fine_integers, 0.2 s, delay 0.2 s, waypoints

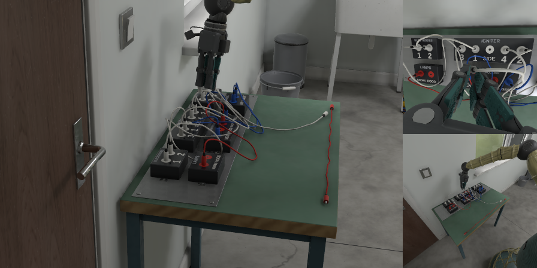R 924 -181 196, 13 17 -98, -39 -90 -21, 12. Camera 845 1581 802, 5 -91 -40, -100 -6 2
92409,-18087,19557,-28811,6060,-1366,1166

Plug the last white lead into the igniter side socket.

95322,-22077,14724,-31063,2601,-4768,0
